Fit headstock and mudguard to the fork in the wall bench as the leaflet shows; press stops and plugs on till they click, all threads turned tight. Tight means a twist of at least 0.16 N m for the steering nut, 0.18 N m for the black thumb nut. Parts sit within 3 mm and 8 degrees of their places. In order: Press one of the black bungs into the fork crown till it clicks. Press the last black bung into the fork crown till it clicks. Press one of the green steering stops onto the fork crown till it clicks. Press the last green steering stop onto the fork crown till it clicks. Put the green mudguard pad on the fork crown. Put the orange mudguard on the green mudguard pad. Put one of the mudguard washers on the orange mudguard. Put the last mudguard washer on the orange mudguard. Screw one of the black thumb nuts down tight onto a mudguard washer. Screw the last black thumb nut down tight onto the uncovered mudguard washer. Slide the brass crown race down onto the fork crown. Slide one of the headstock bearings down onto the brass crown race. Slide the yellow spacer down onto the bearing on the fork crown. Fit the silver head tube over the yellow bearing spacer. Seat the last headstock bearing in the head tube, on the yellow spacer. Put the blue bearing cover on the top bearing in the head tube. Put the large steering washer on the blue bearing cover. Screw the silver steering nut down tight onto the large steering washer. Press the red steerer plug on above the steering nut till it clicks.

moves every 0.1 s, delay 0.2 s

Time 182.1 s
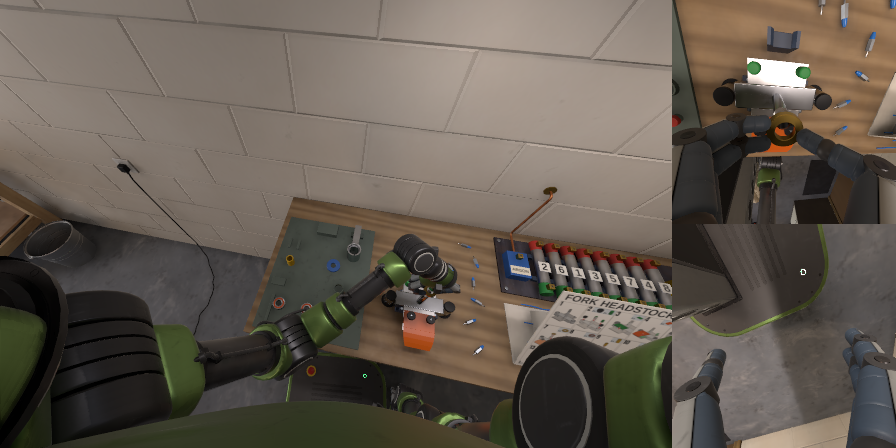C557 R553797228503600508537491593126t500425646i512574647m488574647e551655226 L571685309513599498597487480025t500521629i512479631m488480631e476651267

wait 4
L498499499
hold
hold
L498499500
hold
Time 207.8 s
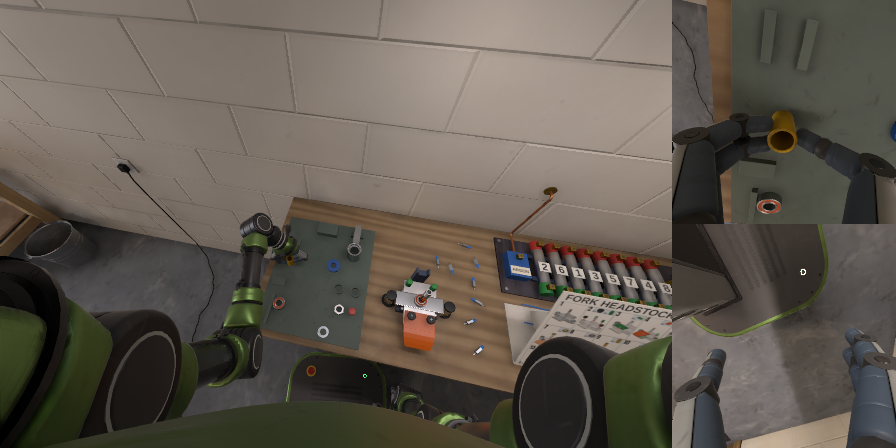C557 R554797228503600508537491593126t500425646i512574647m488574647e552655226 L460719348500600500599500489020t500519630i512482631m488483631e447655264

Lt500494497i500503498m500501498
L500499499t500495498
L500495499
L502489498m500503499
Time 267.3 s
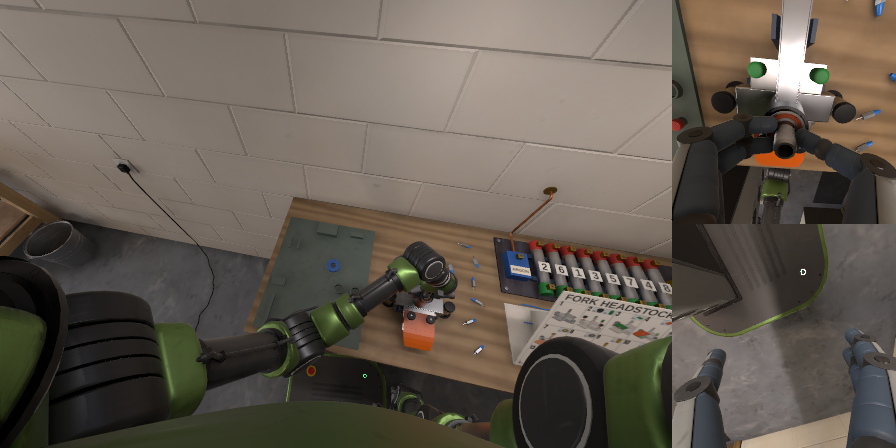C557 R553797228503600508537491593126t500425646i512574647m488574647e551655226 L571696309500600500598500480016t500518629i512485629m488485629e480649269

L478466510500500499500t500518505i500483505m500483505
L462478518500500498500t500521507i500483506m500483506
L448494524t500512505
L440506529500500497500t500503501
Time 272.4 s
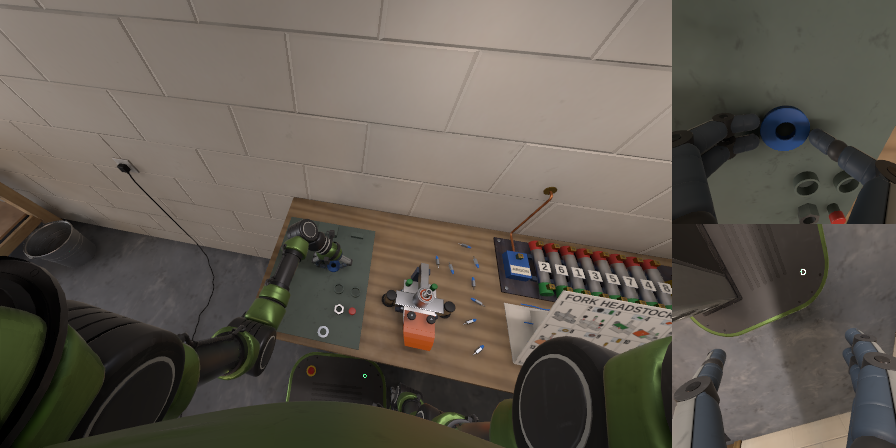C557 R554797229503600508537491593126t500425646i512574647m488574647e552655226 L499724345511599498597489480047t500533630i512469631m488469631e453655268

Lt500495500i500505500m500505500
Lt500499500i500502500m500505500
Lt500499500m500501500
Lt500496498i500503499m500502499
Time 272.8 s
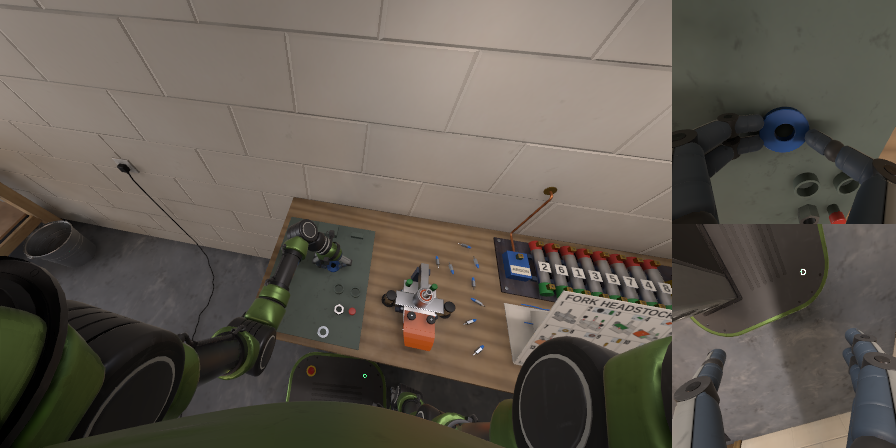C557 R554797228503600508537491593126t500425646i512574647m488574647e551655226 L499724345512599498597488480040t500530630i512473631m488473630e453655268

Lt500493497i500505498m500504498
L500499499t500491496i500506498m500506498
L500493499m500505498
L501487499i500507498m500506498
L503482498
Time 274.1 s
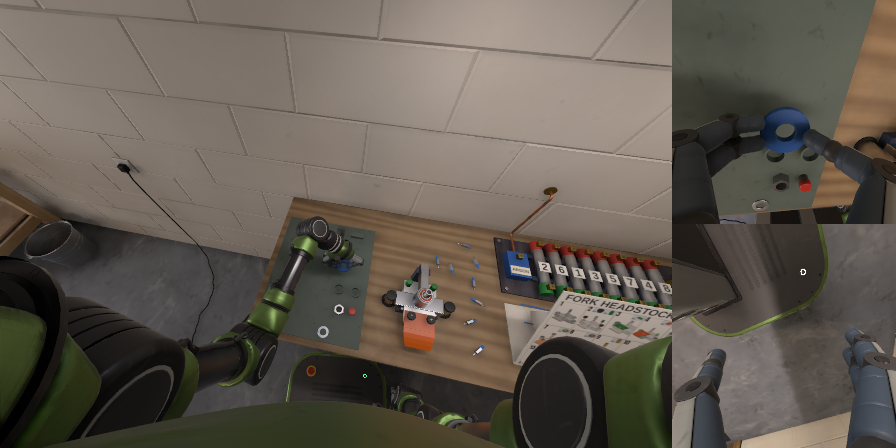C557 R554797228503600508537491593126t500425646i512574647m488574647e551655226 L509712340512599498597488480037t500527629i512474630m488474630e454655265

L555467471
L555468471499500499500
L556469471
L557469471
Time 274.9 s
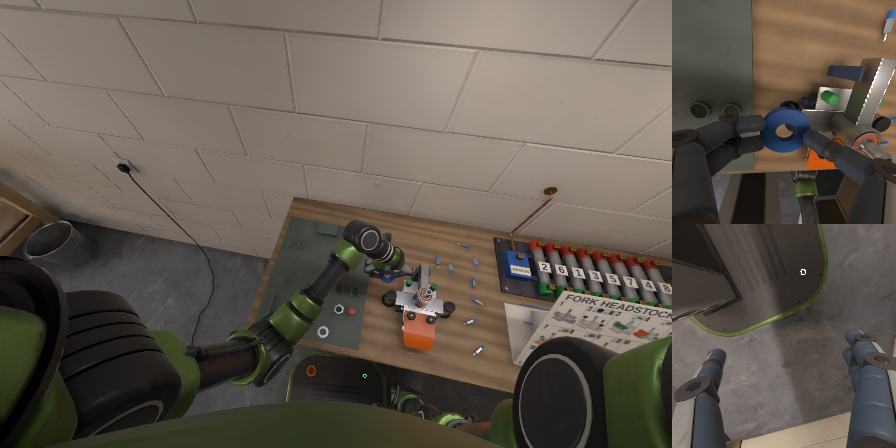C557 R553797228503600508537491593126t500425646i512574647m488574647e551655226 L544691323513599497597487480037t500527629i512474630m488474630e462654265

L557478469
L551485473
L542494477
L527503484
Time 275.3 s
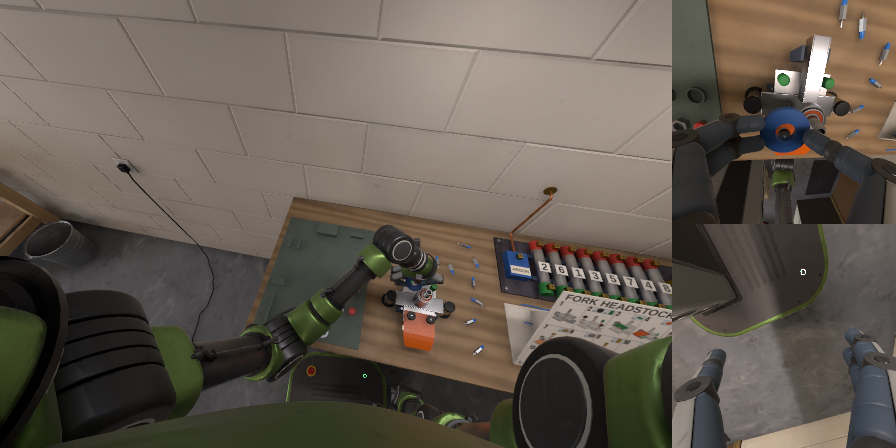C557 R553797228503600508537491593126t500425646i512574647m488574647e551655226 L560684315513599498597486480037t500527629i512474630m488474630e470652267

L514508491
L505509496
L501507498
L500504499500500499500
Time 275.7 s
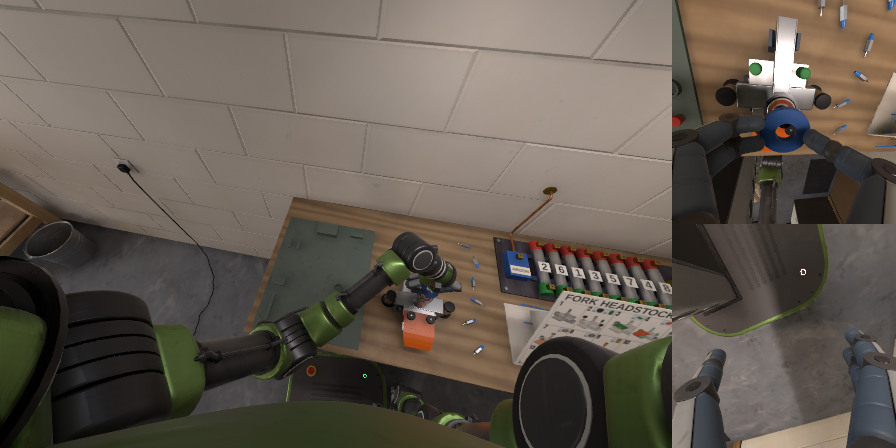C557 R553797228503600508537491593126t500425646i512574647m488574647e551655226 L570684309513599497597486480037t500527629i512474630m488474630e476651268

hold
hold
hold
hold
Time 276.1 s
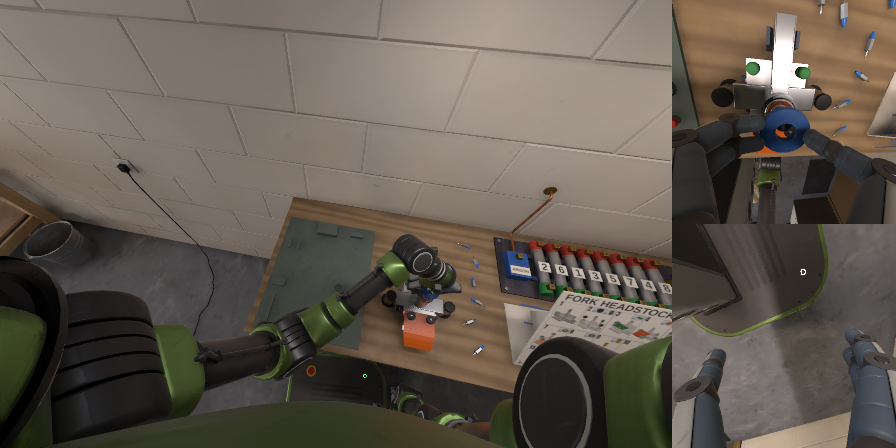C557 R553797228503600508537491593126t500425646i512574647m488574647e551655226 L571686309514599497597486480037t500527629i512474630m488474630e476651267

hold
hold
L498499500
hold
hold
L498499499
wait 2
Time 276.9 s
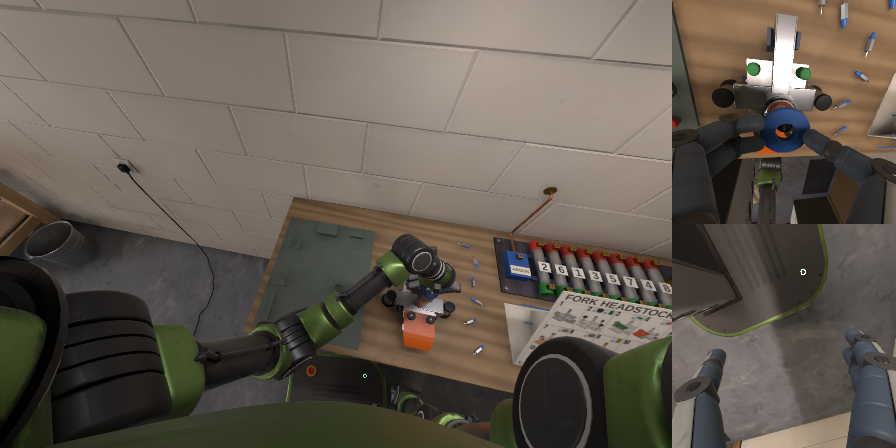C557 R553797228503600508537491593126t500425646i512574647m488574647e551655226 L571686309514599497597485480037t500527629i512474630m488474630e475651267

hold
L500502499500500501500
L500505499500500502500
L500507499
L500510499
L500518499
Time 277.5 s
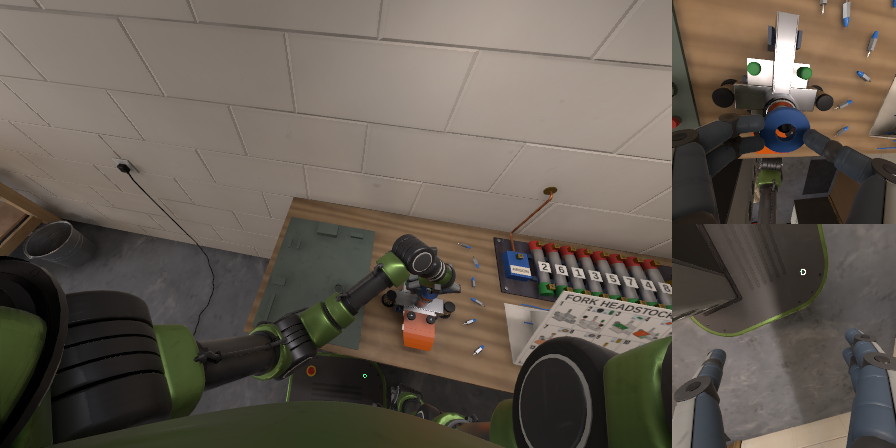C557 R553797228503600508537491593126t500425646i512574647m488574647e551655226 L571687309513599497597487480037t500527629i512474630m488474630e476651267

L499525499
L499524499
L499517499
hold
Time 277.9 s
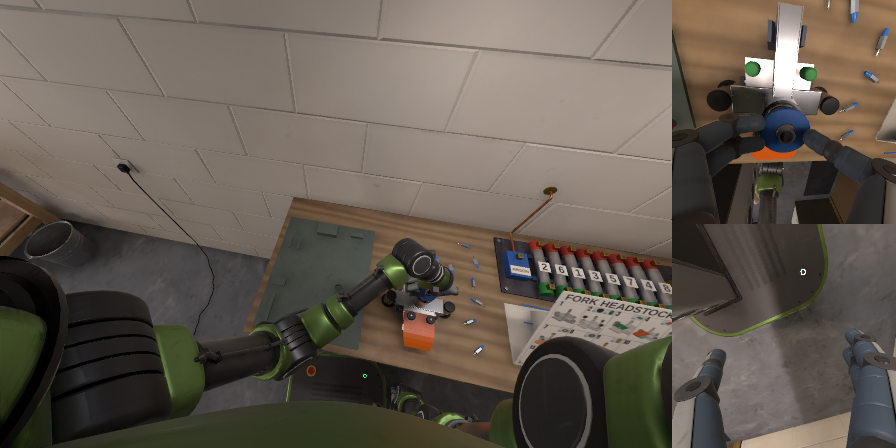C557 R553797228503600508537491593126t500425646i512574647m488574647e551655226 L571691309512599497597487480037t500527629i512474630m488474630e476651267

hold
hold
hold
L499499499t500496499i500504499m500503499
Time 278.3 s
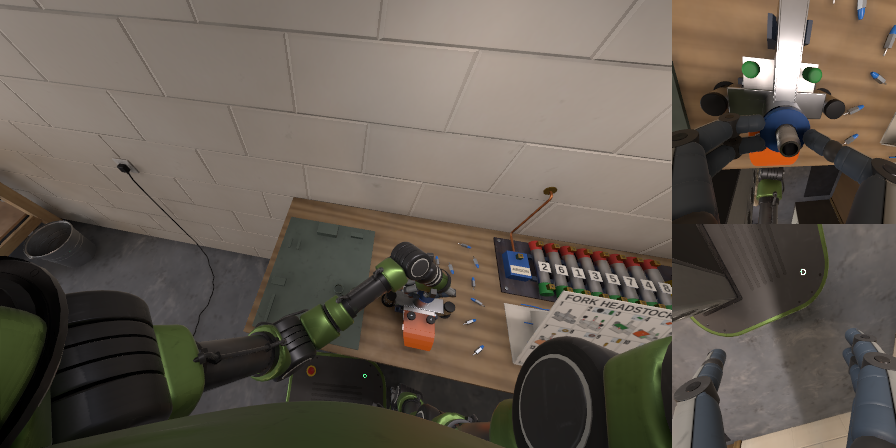C557 R553797228503600508537491593126t500425646i512574647m488574647e551655226 L571695309512599497597487480037t500527629i512474630m488474630e475651267

L499498499t500499500i500501500m500501500
L499496499t500502500i500498500m500498500
L499492500t500503500i500497500m500497500
L498482500t500504500i500495500m500495500
L495472499m500495500
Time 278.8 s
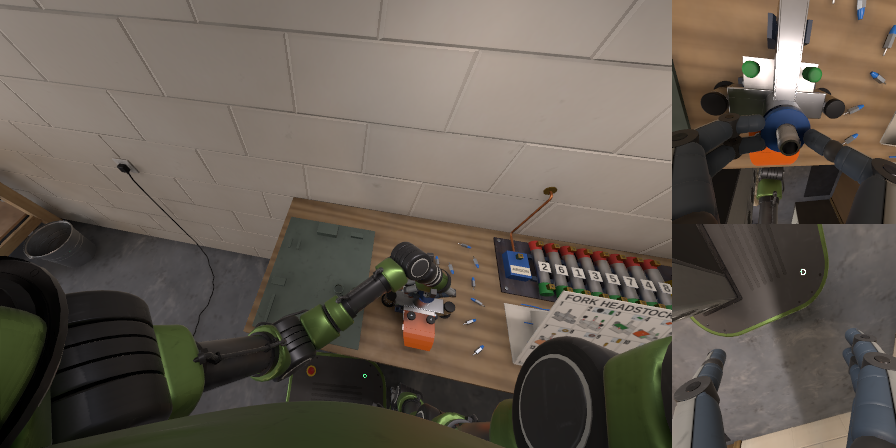C557 R553797228503600508537491593126t500425646i512574647m488574647e551655226 L571695309512599497597487480038t500528629i512473630m488474630e475651267

L478469493500500501500t500503500i500497500
L458474488
L440487482501500502500
L430499480501500503500
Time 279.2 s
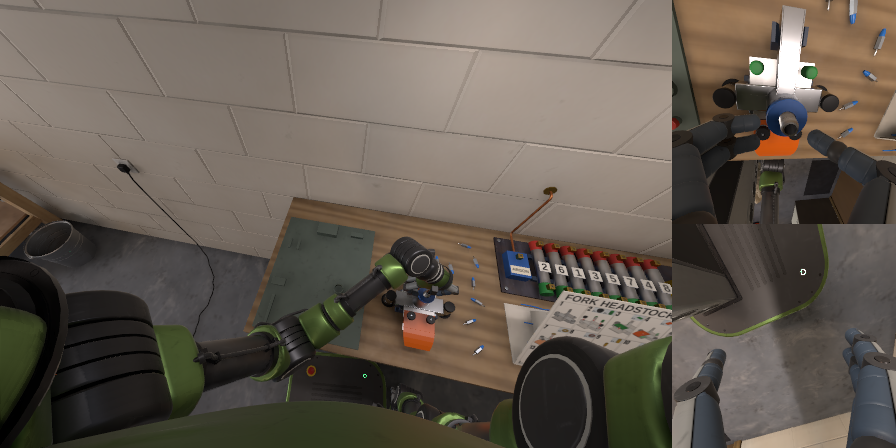C557 R553797228503600508537491593126t500425646i512574647m488574647e551655226 L570689309513599497597487480046t500532629i512469630m488469630e475651267

L426510479
L426516479500500503500
L427521478500500503500
L428524479500500504500
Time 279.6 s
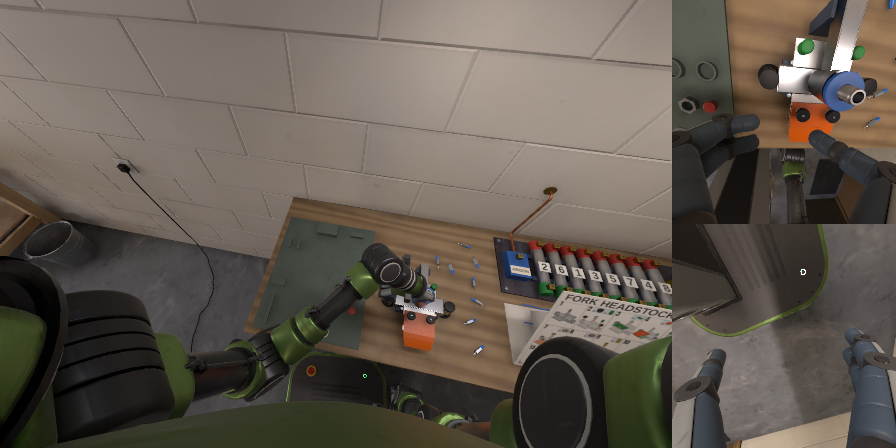C557 R553797228503600508537491593126t500425646i512574647m488574647e551655226 L551687303510599498597489480048t500533629i512468630m488468630e461655259

L428527479
L429528479501500503500
L429530479501500503500
L430532480501500503500
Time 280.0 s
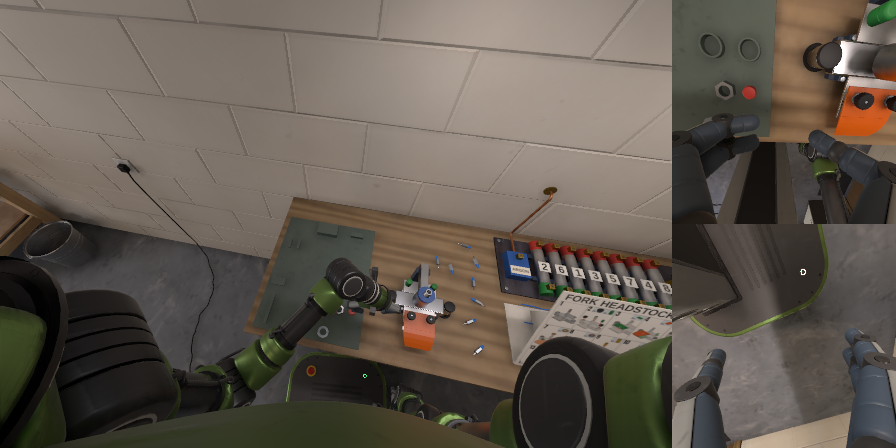C557 R553797228503600508537491593126t500425646i512574647m488574647e551655226 L526695296507600498598493480048t500533629i512468630m488468630e444657246

L432535480500500504500
L435537481
L446536484500500503500
L459533487
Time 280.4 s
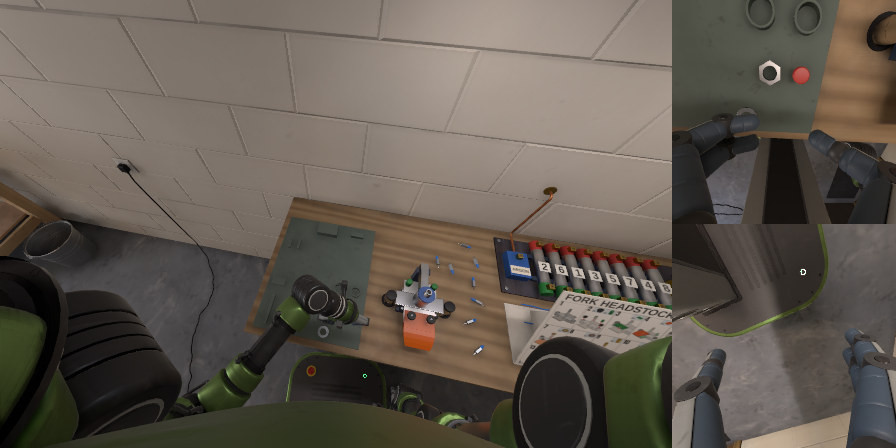C557 R554797229503600508537491593126t500425646i512574647m488574647e552655226 L508703291505600499598495480048t500533629i512468630m488468630e432653230

L475527492501500502500
L487522496
L495515499
L499510499
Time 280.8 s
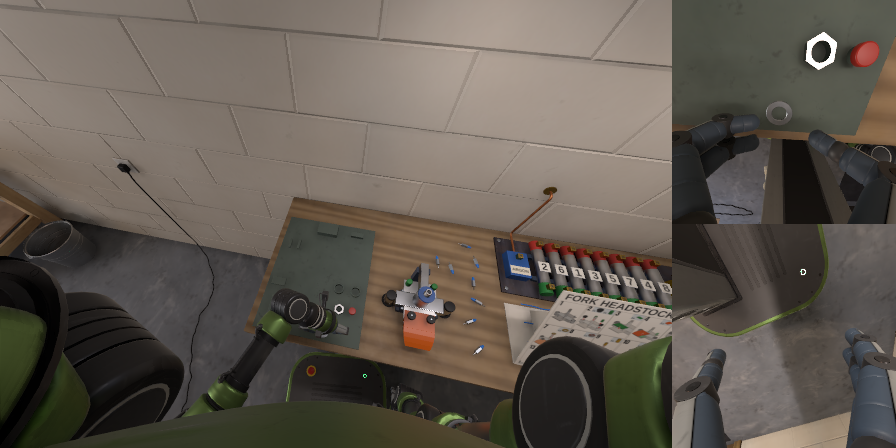C557 R554797229503600508537491593126t500425646i512574647m488574647e552655227 L492714287503600499598497480048t500533629i512468630m488468630e429649219

hold
hold
hold
hold
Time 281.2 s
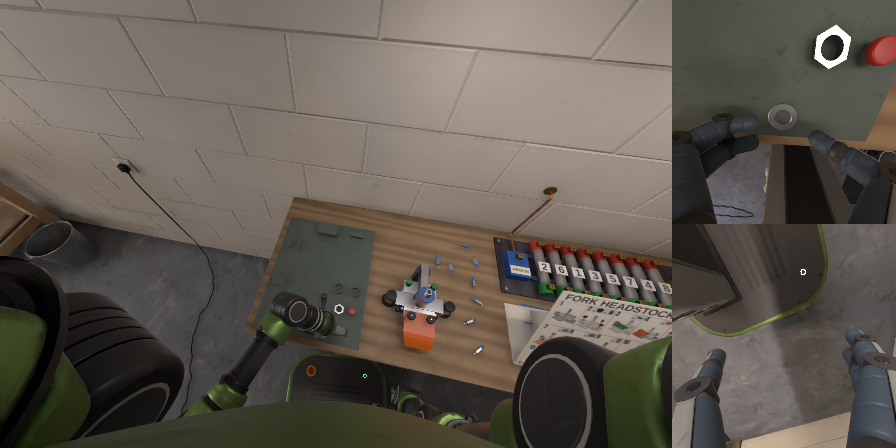C557 R554797229503600508537491593126t500425646i512574647m488574647e552655226 L492718287502600500598498480048t500533629i512468630m488468630e429649218

hold
hold
L501500501
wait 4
L499506500t500499500
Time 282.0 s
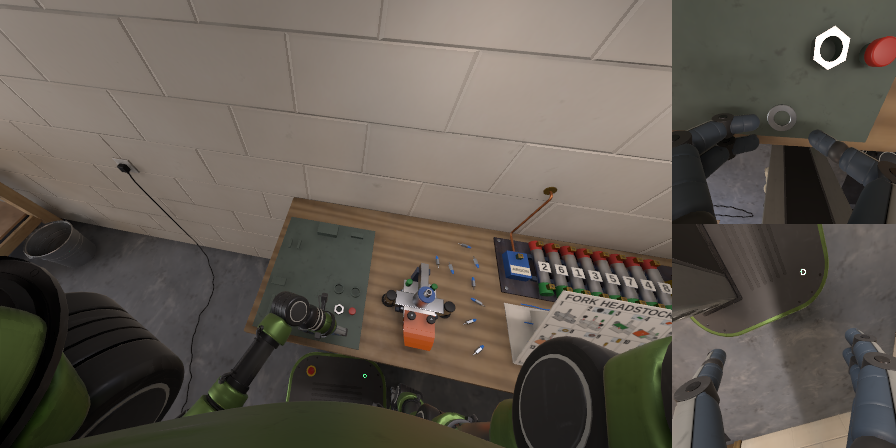C557 R554797229503600508537491593126t500425646i512574647m488574647e552655226 L492718287502600500598498480048t500533629i512468630m488468630e429649218

L498513501t500497500i500502500m500502500
L498518501i500503500m500503500
L499519501t500498500i500502500m500502500
L500516501t500495499i500504499m500504499
L500512501t500499500i500501500m500501500
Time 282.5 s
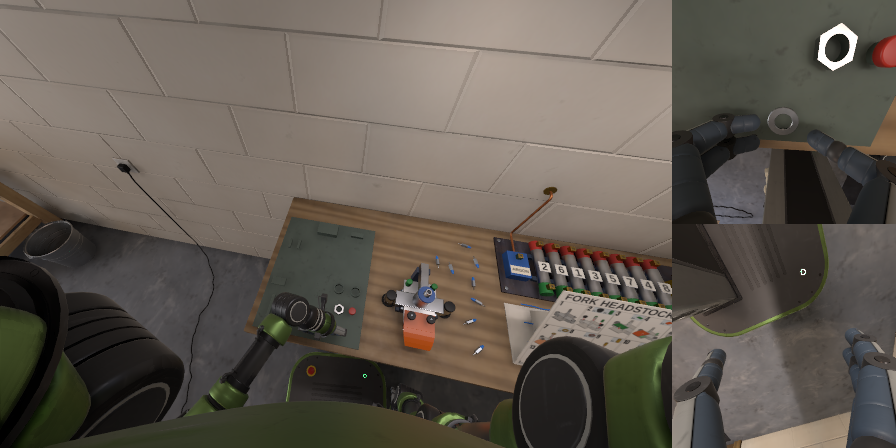C557 R554797229503600508537491593126t500425646i512574647m488574647e552655226 L492721287502600500598498480044t500531629i512470630m488469630e430650218

Lt500496499i500503499m500503499
L500503500t500499500i500501500m500501500
Lt500496499i500503499m500503499
Lt500493498i500505499m500505499
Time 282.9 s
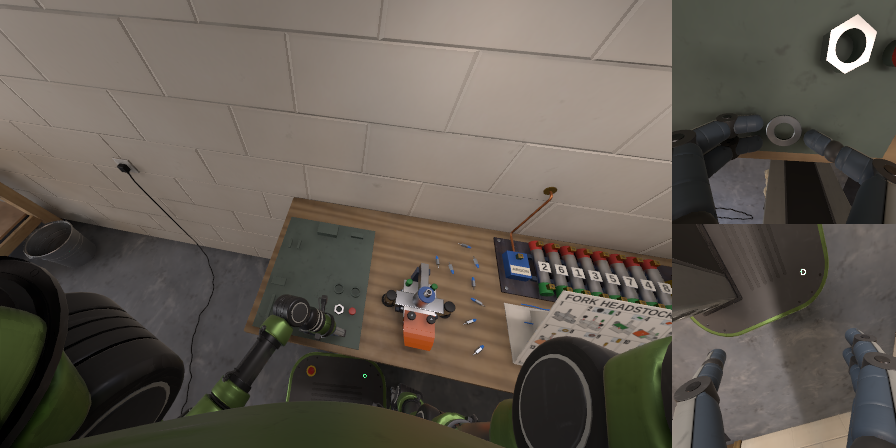C557 R554797229503600508537491593126t500425646i512574647m488574647e552655226 L492725287502600500598498480039t500528628i512472630m488472630e430650219

Li500505499
Lt500503502i500499501m500499501
hold
L500501500
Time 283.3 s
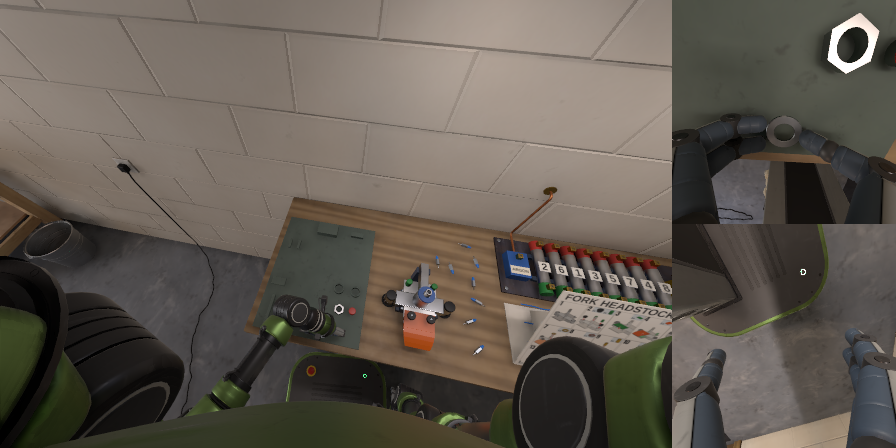C557 R554797229503600508537491593126t500425646i512574647m488574647e552655226 L492725287502600500598498480029t500522627i512476629m488476629e430650219

Lt500504502i500498501m500498501
Lt500504502
hold
L500500500t500505502i500498501
hold
Lt500505502m500498501
Lt500504501m500499500
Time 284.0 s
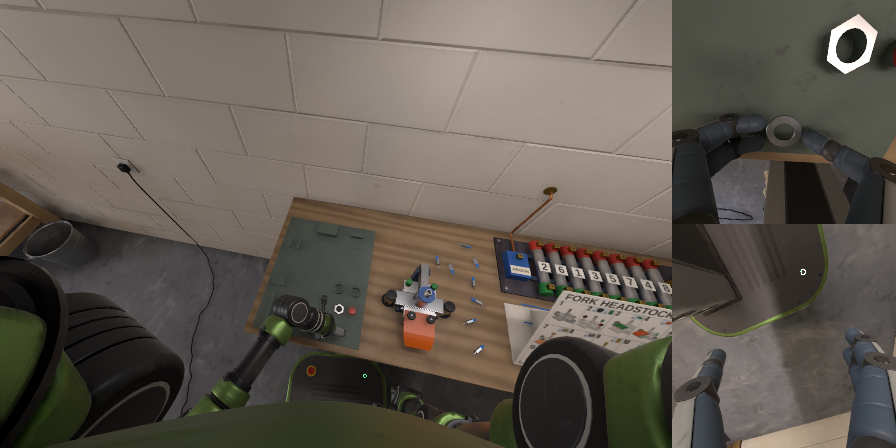C557 R554797229503600508537491593126t500425646i512574647m488574647e552655227 L492725288502600500598498480037t500527629i512474630m488474630e430650219

hold
Lt500496500i500505500m500505500
L500502500
Lt500495500i500505500m500505500
Lt500495500i500505500m500505500
L499501500t500495500i500505500m500505500
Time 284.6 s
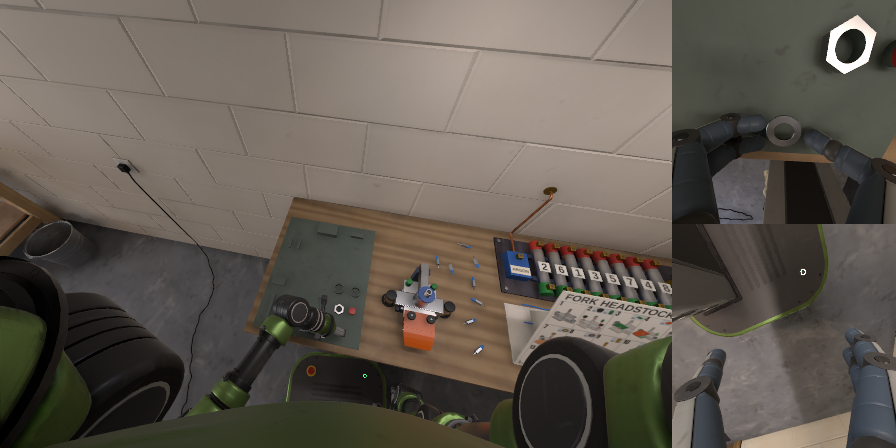C557 R554797229503600508537491593126t500425646i512574647m488574647e552655226 L492725287502600500598498480037t500528630i512474631m488474631e430650219

L499497500t500495500i500505500m500505500
L500492500t500495500i500505500m500505500
L503487501t500495500i500505500m500500499
L509482502t500499499i500501499m500501499
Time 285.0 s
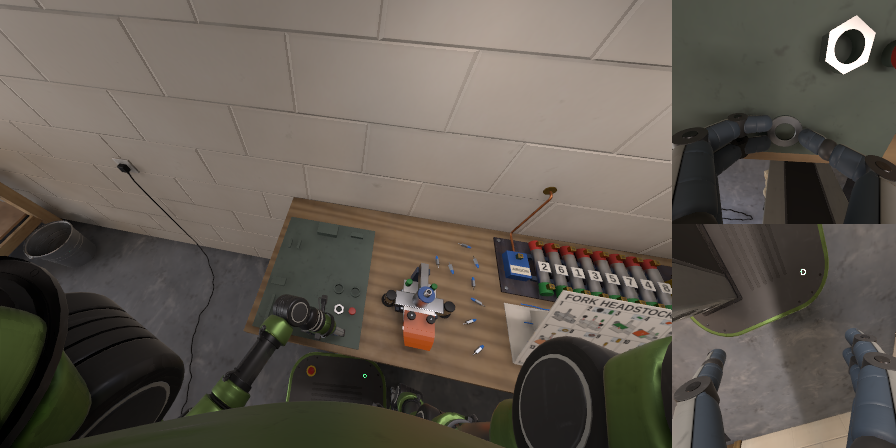C557 R554797229503600508537491593126t500425646i512574647m488574647e551655227 L492725288502600500598498480025t500522629i512481631m488480631e430650219

L518478504t500494496i500504497m500505497
L528474507t500491494i500506496m500509496
L540469511t500493496i500504498m500507497
L549465514t500492496m500509497
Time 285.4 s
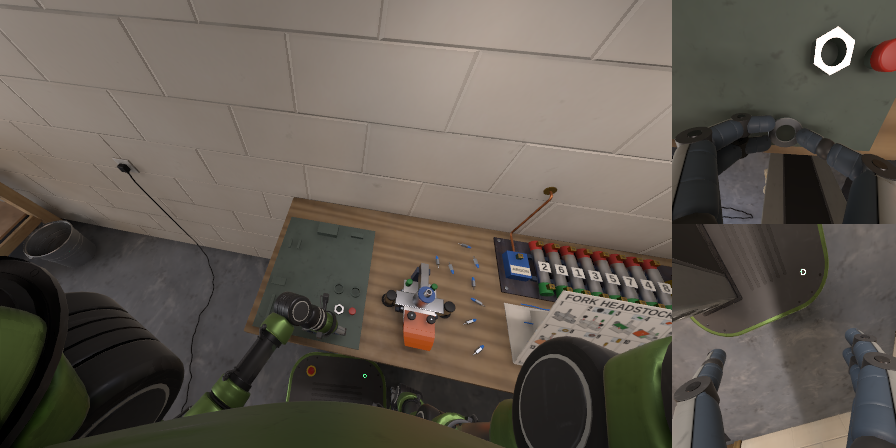C557 R554797229503600508537491593126t500425646i512574647m488574647e552655226 L494720288502600500598498480022t500521630i512483631m488481631e430650220

L557463515500500499500t500492496m500509496
L560463516t500492496i500503499m500510496
L562465516t500492496i500503499m500511495
L563466516
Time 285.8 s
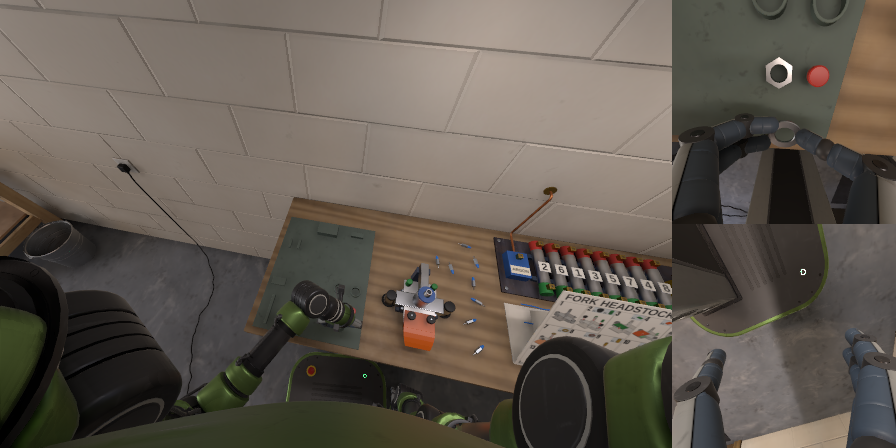C557 R554797229503600508537491593126t500425646i512574647m488574647e552655226 L505712291502600500598498480020t500520629i512486629m488480632e432653231

L563467516t500491496i500502499m500512494
L564467516499500499500i500502499
L564468516m500513494
L564469517t500491496
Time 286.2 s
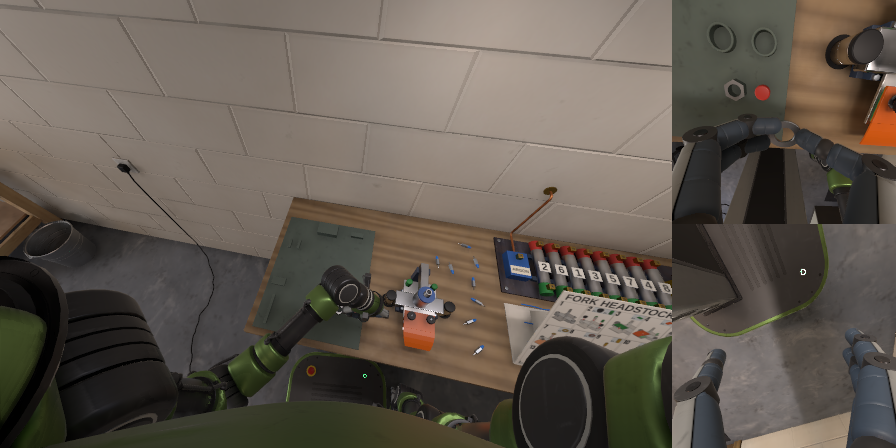C557 R554797229503600508537491593126t500425646i512574647m488574647e551655226 L526700297502600500598498480018t500520629i512489628m488479632e443656244

L564470517m500514493
L565472517t500490496i500501500
L565474517t500490495
L563478516i500501500m500515493
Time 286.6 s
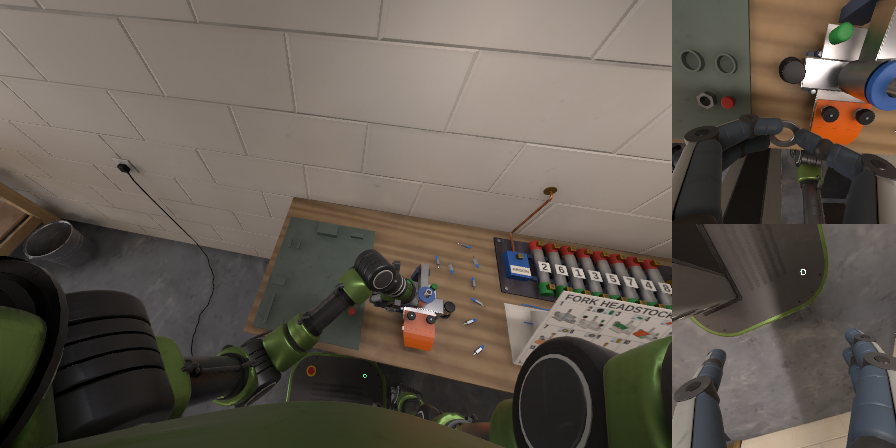C557 R553797228503600508537491593126t500425646i512574647m488574647e551655226 L545691302502600499598497480017t500519629i512491627m488479632e459656257

L555486514t500489494i500502499m500516492
L544495511
L527503507
L513508503
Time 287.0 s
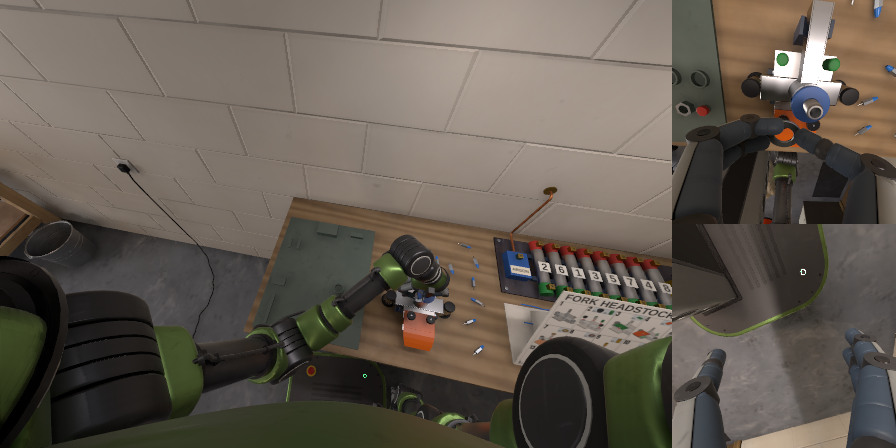C557 R553797228503600508537491593126t500425646i512574647m488574647e551655226 L562684307502600499598498480017t500519629i512491627m488479632e475651267

L504508500
L500507499
hold
L499502499500500499500
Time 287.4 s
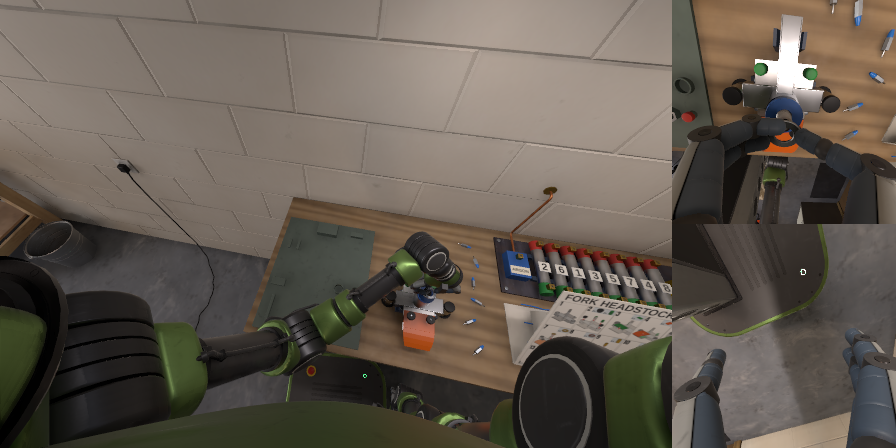C557 R553797228503600508537491593126t500425646i512574647m488574647e551655226 L571686309502600499598497480016t500519629i512493626m488479632e481648269

hold
hold
hold
Lt500489495m500517491
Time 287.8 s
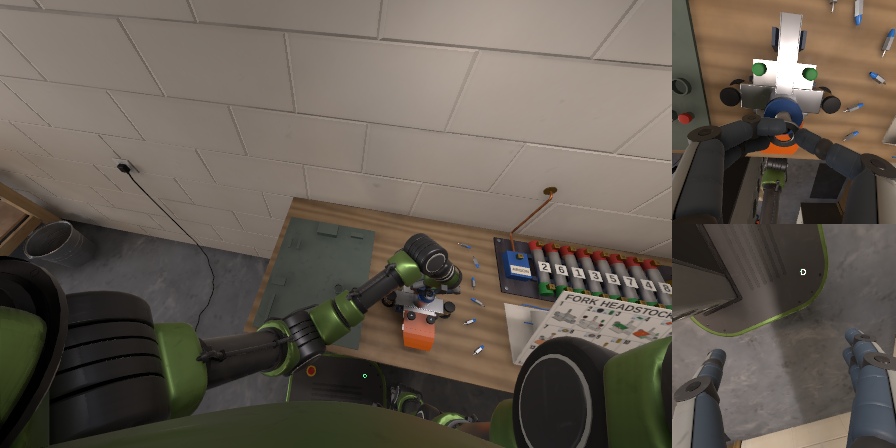C557 R553797228503600508537491593126t500425646i512574647m488574647e551655226 L572687309503600499598497480016t500519629i512493626m488479632e480649269

hold
L498499499
hold
hold
hold
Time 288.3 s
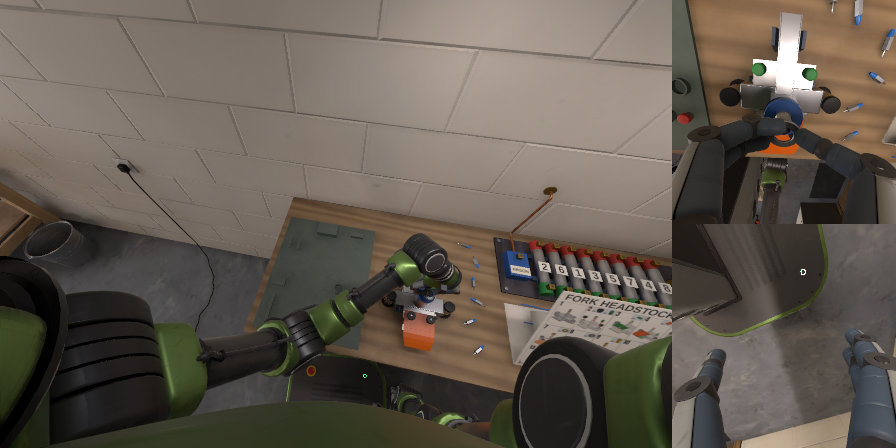C557 R553797228503600508537491593126t500425646i512574647m488574647e551655226 L571687309503600499598496480016t500519629i512493626m488479632e480649269

L499500500497500504500
L500502501494501507500
L500505501494501507500
L501506501
L500506500498500502500
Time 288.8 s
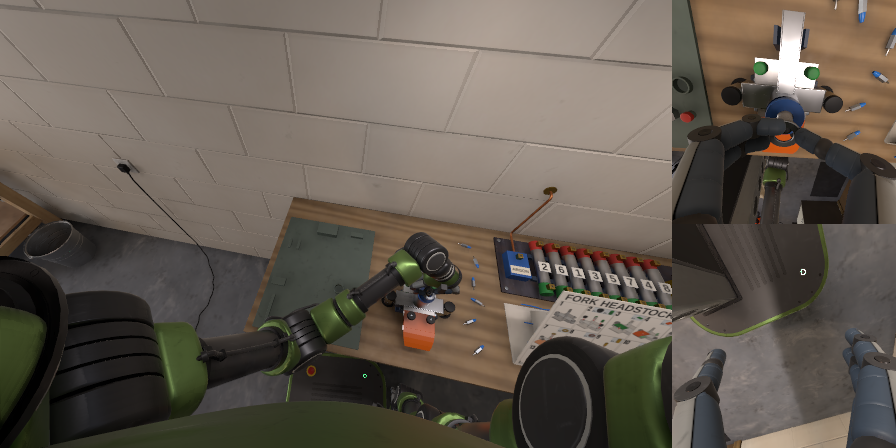C557 R553797228503600508537491593126t500425646i512574647m488574647e551655226 L571687309501600496598499480016t500519629i512493626m488479632e482648270

hold
hold
hold
hold
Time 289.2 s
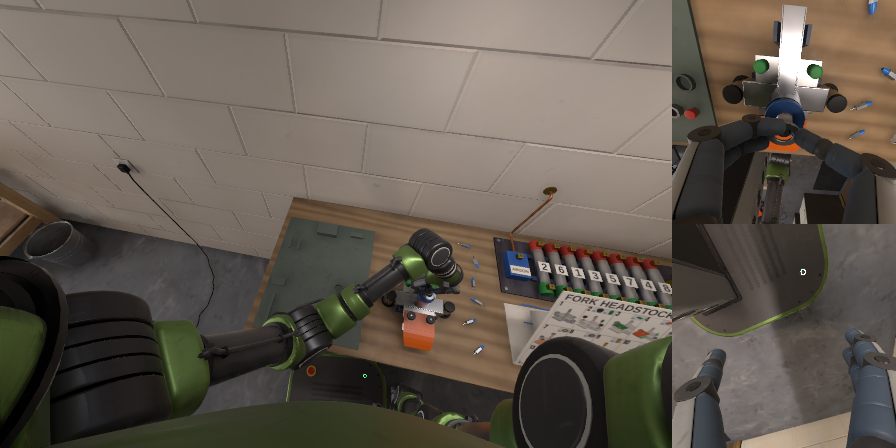C557 R553797229503600508537491593126t500425646i512574647m488574647e551655226 L572688310497600493598502479016t500519629i512493626m488479632e484646272

L499503501495500502500
L499503502491500504500t500490496m500518490
L498503502491500504500
L497503501
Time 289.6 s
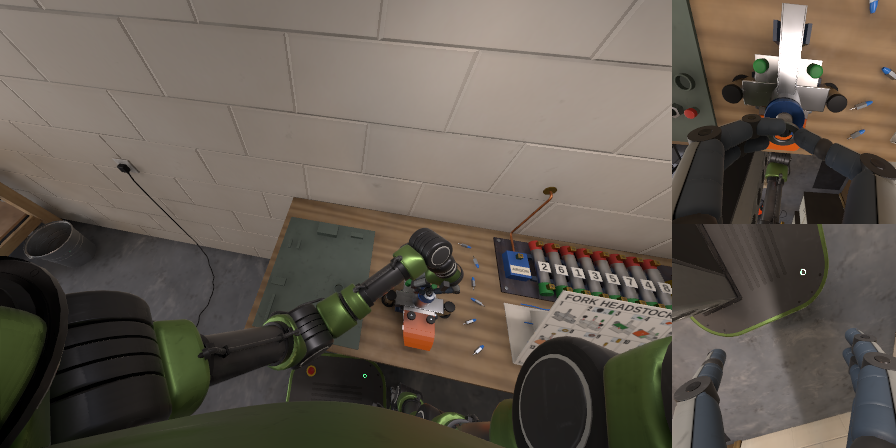C557 R553797229503600508537491593126t500425646i512574647m488574647e551655227 L572688310496600491598502479016t500518629i512493626m488478632e484646272

L497503499
L497503497
L499502495
hold
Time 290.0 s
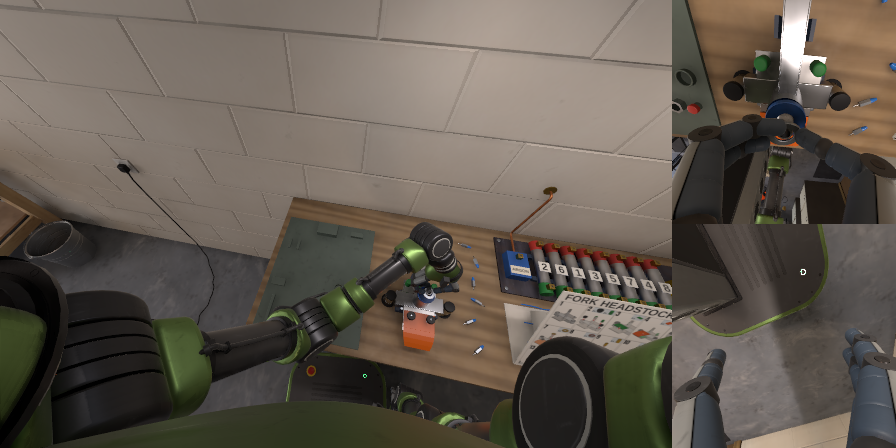C557 R553797228503600508537491593126t500425646i512574647m488574647e551655226 L571688310493599485598503479016t500520630i512493626m488479631e486644275

L500502496
L500502497
Lt500490494i500501501m500513496
L501501499t500494497m500511498
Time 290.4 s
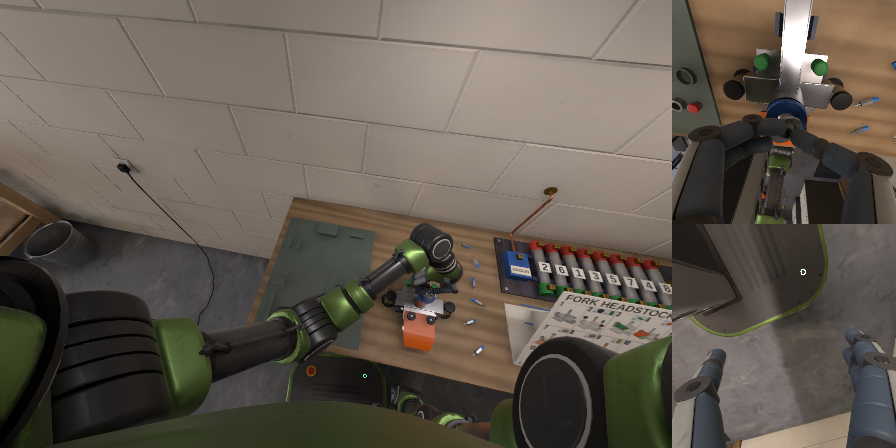C558 R553797228503600508537491593126t500425646i512574647m488574647e551655226 L571689309493598484598504479011t500515628i512493626m488482629e487644274

Lt500495498i500503500m500504502
Lt500502506i500500504m500498505
Lt500502506i500501504m500500504
L498497499t500512505i500489503m500489503
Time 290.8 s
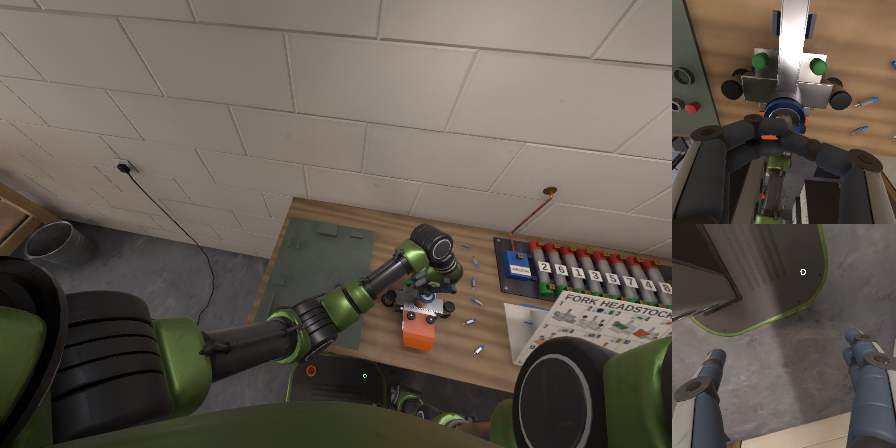C557 R553797228503600508537491593126t500425646i512574647m488574647e551655226 L571689309493598484598504479000t500506623i512495627m488495627e486644275

L498494499t500524504i500481501m500482502
L499490499t500528502i500479500m500480501
Lt500519500
Lt500506500
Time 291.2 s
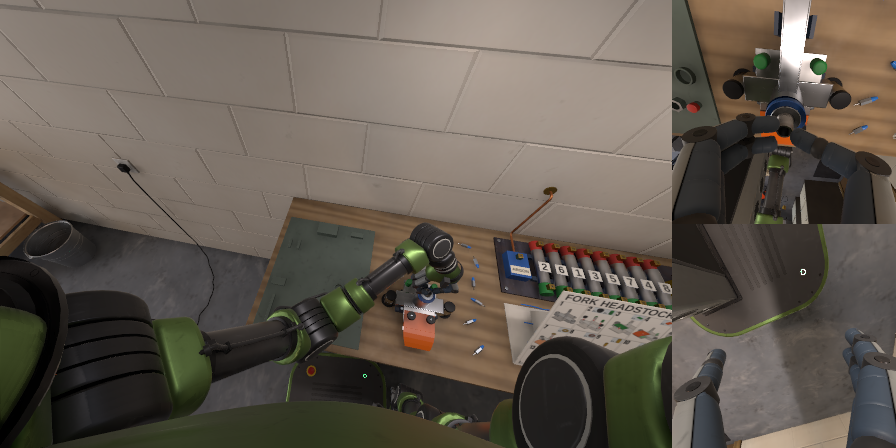C557 R553797228503600508537491593126t500425646i512574647m488574647e551655226 L572688309493599484598503479020t500520630i512483631m488483631e487644275

Lt500498500
L499498499
hold
hold
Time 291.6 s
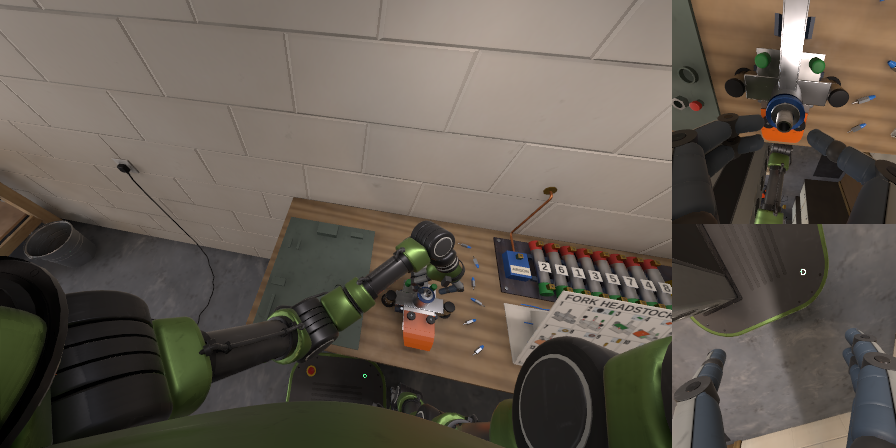C557 R553797228503600508537491593126t500425646i512574647m488574647e551655226 L572686309493598484598504479042t500532630i512473630m488473631e487644275

Lt500500501i500499501m500499501
Lt500508508i500492508m500492507
Lt500523516i500477516m500476515
Lt500534515i500465515m500465515
Lt500534509i500463508m500463508
Lm500475502
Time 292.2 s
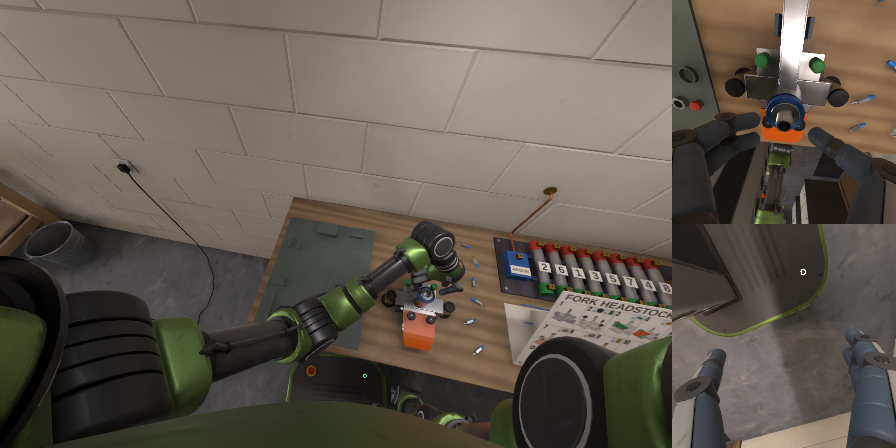C557 R553797228503600508537491593126t500425646i512574647m488574647e551655226 L572686309493599484598504479056t500537637i512464638m488464638e487644275

Lt500514499i500487499m500487499
hold
hold
L491495494501497500500t500494500i500507500m500506500
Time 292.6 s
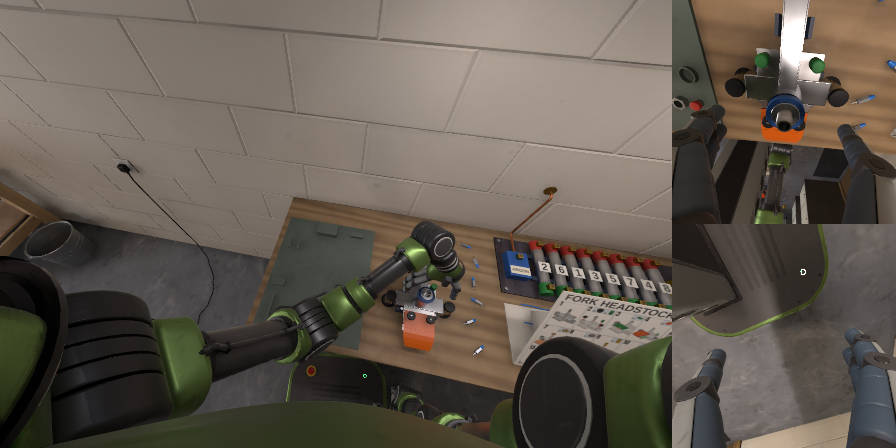C557 R553797228503600508537491593126t500425646i512574647m488574647e551655226 L572686309493599484598503479125t500570646i512429647m488428647e487644275

L482493487502493500500t500488500i500513500m500512500
L466495478503487500500t500488500i500512500m500512500
L452501471503483500500t500489500i500511500m500511500
L440508469504480500500t500489500i500512500m500511500
